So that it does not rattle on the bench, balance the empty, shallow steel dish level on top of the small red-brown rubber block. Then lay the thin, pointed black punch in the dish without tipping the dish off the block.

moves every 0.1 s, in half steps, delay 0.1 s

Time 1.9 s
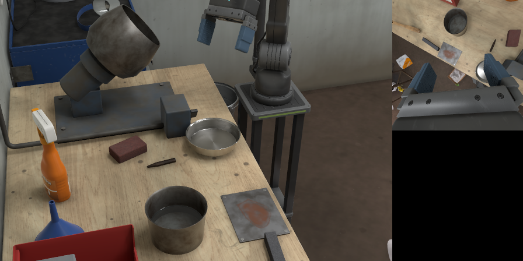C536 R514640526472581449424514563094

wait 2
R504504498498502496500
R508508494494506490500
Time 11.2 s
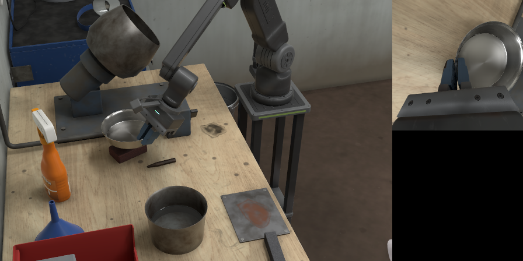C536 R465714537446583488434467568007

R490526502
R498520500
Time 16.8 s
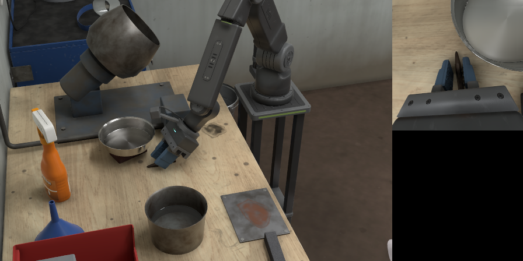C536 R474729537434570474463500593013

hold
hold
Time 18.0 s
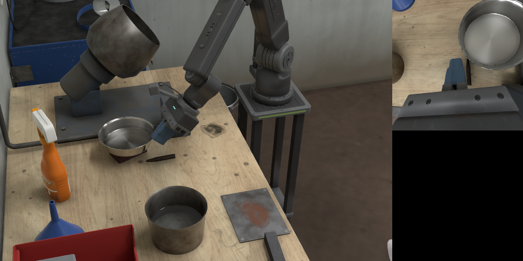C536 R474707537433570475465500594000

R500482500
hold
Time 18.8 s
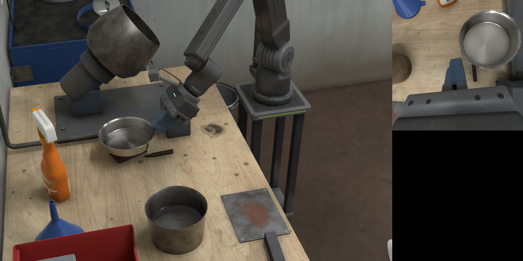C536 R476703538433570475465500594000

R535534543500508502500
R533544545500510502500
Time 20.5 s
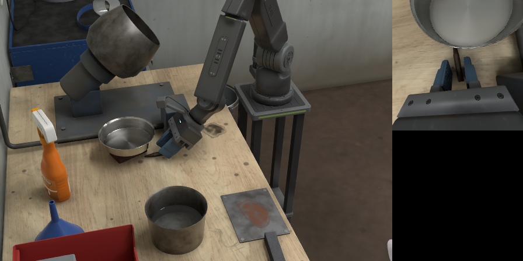C536 R477729549430570483476500597026

hold
hold
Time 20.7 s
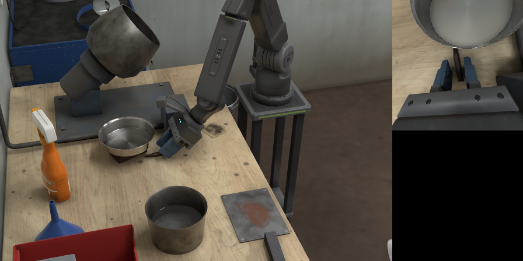C536 R477729549430570483476500597025

hold
hold
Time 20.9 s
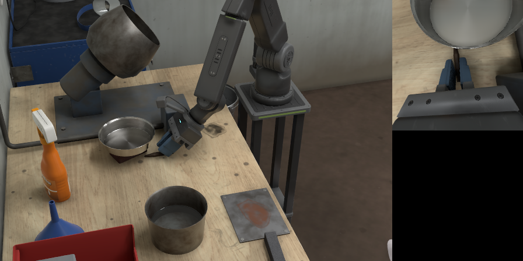C536 R477729549430570483476500597012

hold
R510496496
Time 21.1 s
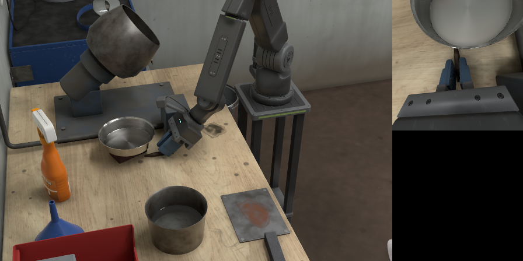C536 R477729549430570483476500597011

R520490491
R535486483
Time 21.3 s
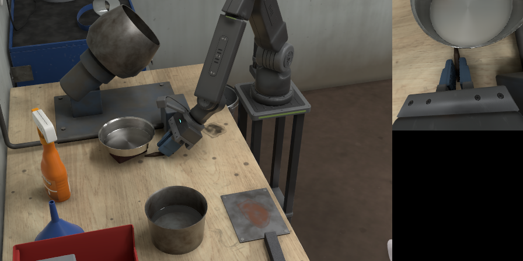C536 R478728548430570483476500597011

R545480481
R539460483
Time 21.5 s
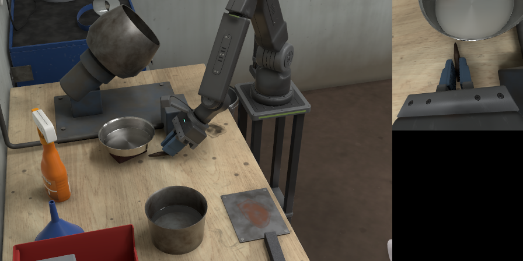C536 R481727547430570483476500597011

R524438489
R506420496
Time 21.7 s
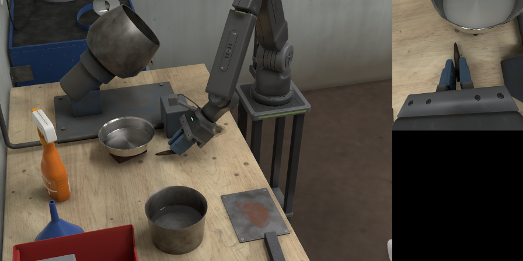C536 R485724545430570483476500597011

R492416502500502500500
R468430507500506500500
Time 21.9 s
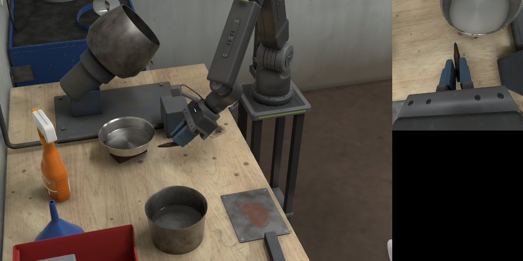C536 R487715544430570483476500597011

R444450510500508500500
R422476514500510500500
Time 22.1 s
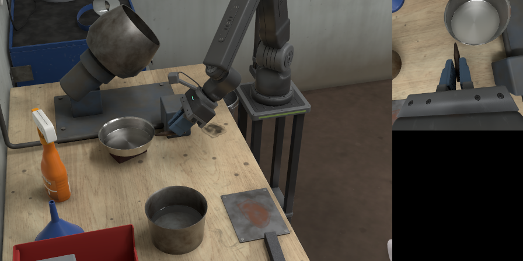C536 R482706545430570485479500598011

R409494517500510502500
R409506519500510502500
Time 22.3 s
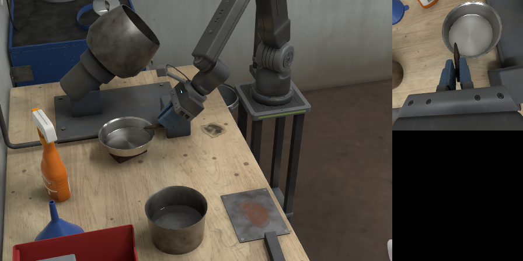C536 R473704547430570487482500598011

R415510519500510500500
R431512516500508500500
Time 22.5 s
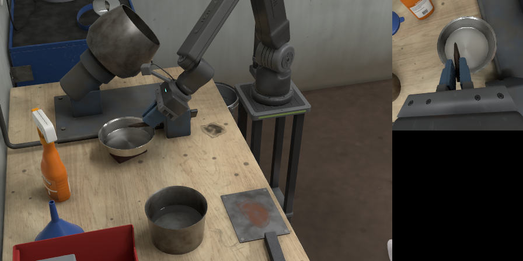C536 R466705549429570489485500599011

R450512510500506500500
R472508505
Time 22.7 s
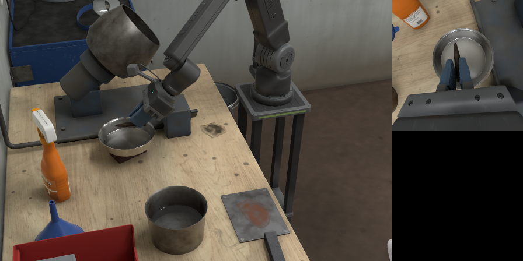C536 R458706550429570492488500599011

hold
hold
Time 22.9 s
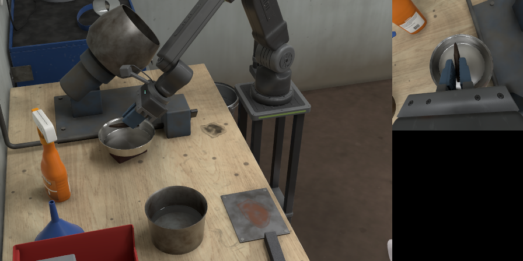C536 R455707551429570493490500599011

hold
hold
R500516500
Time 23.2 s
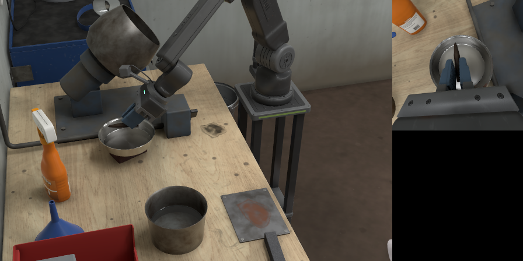C536 R454707551429570492490500599011

R500532500
R500540500
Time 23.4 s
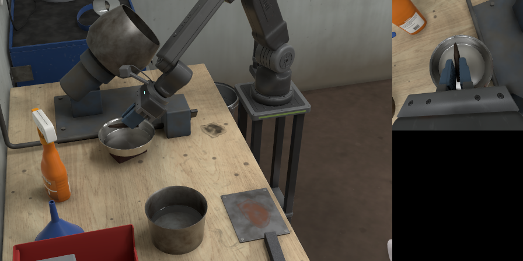C536 R454709551429570492490500599011

R500538498
R500532500
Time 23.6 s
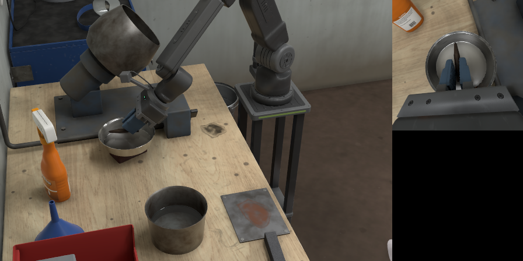C536 R454712551429570492490500599011

R500524500
R500516500
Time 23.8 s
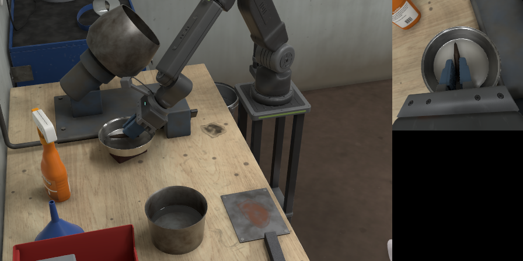C536 R454716551429570492489500599011

R500510500
hold
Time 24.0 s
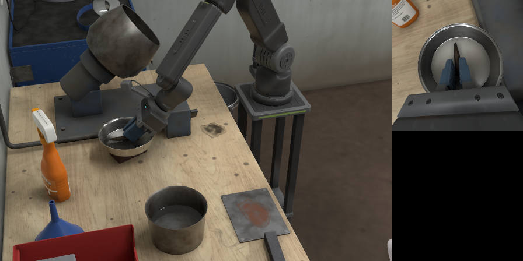C536 R454718551429570492490500599011

R502502500
hold
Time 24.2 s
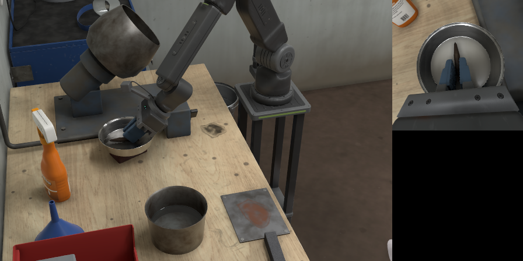C536 R454719551429570492490500599011

hold
R500500500500500500519
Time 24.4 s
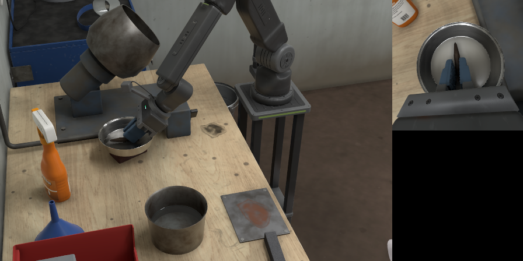C536 R455719551429570492490500599011

hold
hold
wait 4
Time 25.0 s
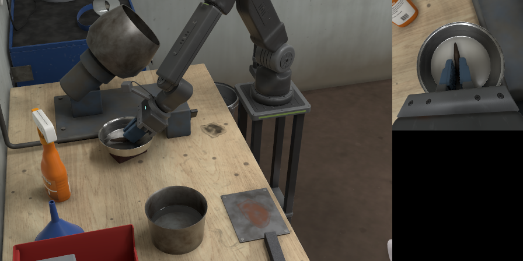C536 R455719551429570492490500599015

hold
hold
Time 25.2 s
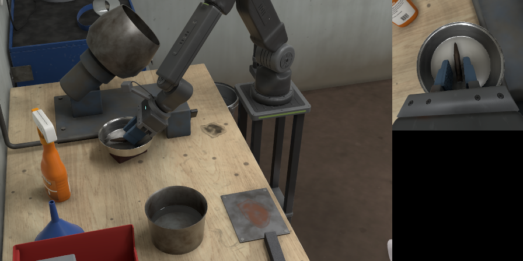C536 R454719551429570492490500599030

hold
R500498500
R502486500
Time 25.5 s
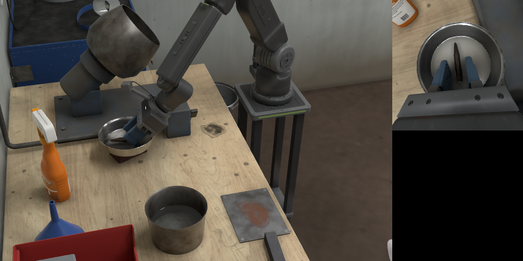C536 R455718551429570492489500599030

R504472500
R508456502
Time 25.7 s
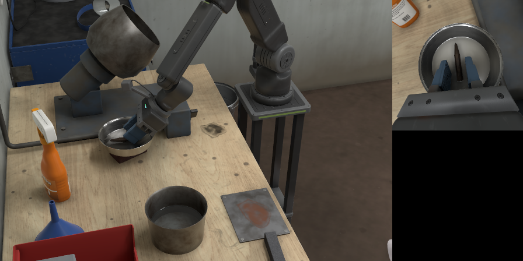C536 R455716551429570492489500599030

R514444502500500500530
R528436503
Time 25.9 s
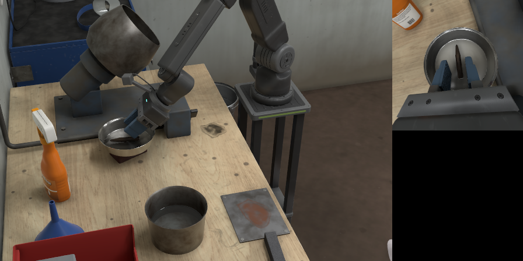C536 R456711551429570492490500599030

R542432503
R550438506
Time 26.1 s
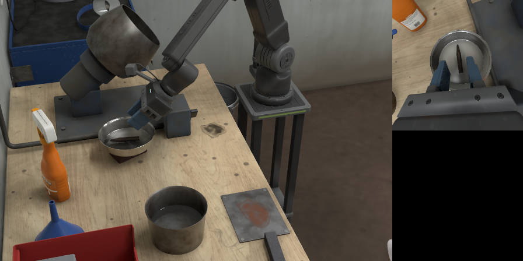C536 R459704551429570492490500599039

R552448506
R542458503
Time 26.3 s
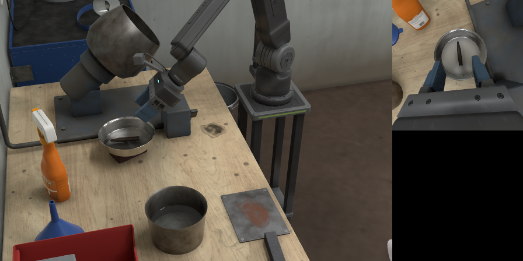C536 R466697552429570492489500599060

R532470503
R518484503
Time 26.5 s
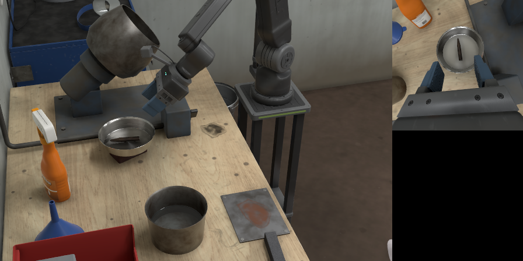C536 R469694552429570492489500599060

hold
hold
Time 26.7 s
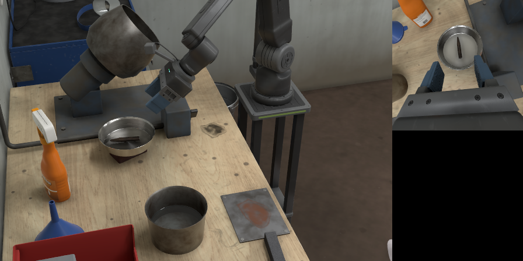C536 R471692553429570492489500599060

hold
hold
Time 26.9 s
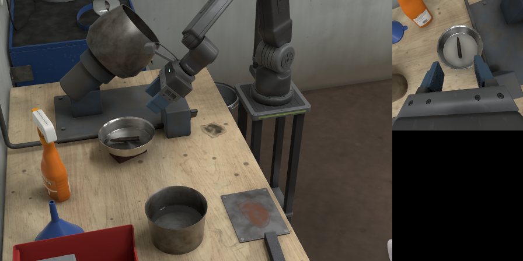C536 R471692553429570492489500599060

hold
hold
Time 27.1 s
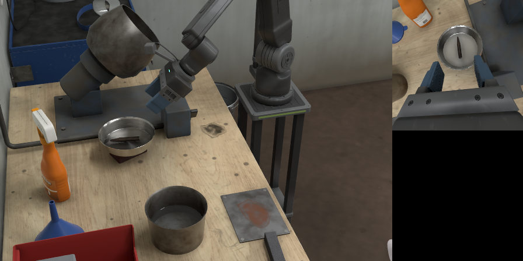C536 R471692553429570492489500599060

hold
hold
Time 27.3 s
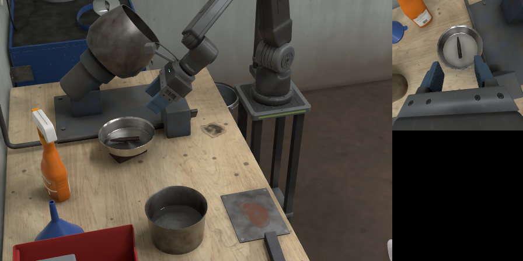C536 R471692553429570492489500599060

hold
hold
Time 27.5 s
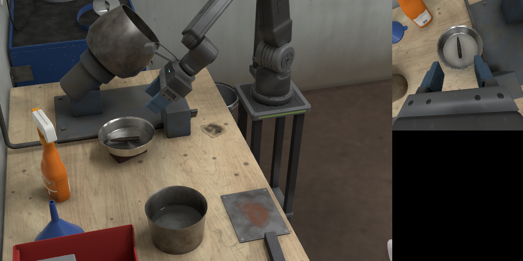C536 R471692553429570492489500599060

done
